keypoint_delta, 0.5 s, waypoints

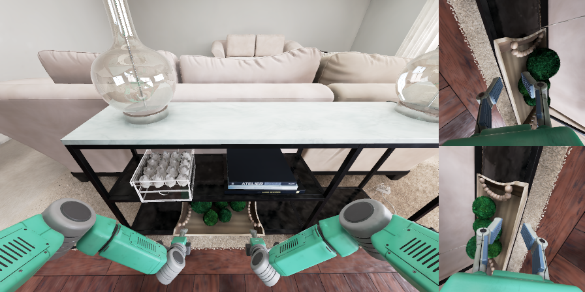R 154 788 346, 1 68 73, -1 73 -68, 38. L -164 787 350, 0 68 74, 1 -74 68, 38. Base. Head 0 36. Camera 896, 0 59 81, 100 0 0

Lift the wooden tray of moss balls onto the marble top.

R499561533501505495500497503 L497562535503505495503496503 B500500500
